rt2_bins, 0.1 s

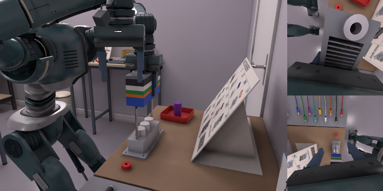R 409 -317 276, 0 0 -100, -99 -12 0, 76. L 426 -138 189, -1 0 -100, 99 -15 -1, 56. Base. Camera 573 -824 393, -20 93 -30, 98 21 -1

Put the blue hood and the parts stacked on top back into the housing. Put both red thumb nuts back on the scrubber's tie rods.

0 128 128 128 128 128 128 78 128 128 126 128 128 128 157 128 128 128
